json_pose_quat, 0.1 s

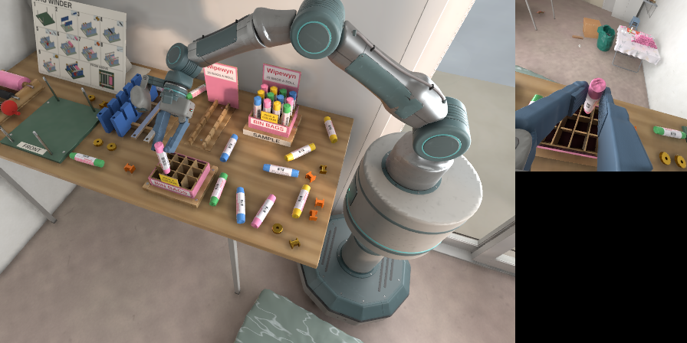R 727 242 174, 1 81 -59, 100 0 2, 22. Base. Camera 293 681 827, 18 -56 -80, -94 -34 2
{"arm": {"position": [0.727, 0.242, 0.174], "rotation": [0.314, -0.628, -0.632, -0.327], "gripper": 0.022}, "base": [0.000, 0.000, 0.000]}

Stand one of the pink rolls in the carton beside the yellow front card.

{"arm": {"position": [0.728, 0.241, 0.160], "rotation": [0.316, -0.627, -0.631, -0.329], "gripper": 0.020}}
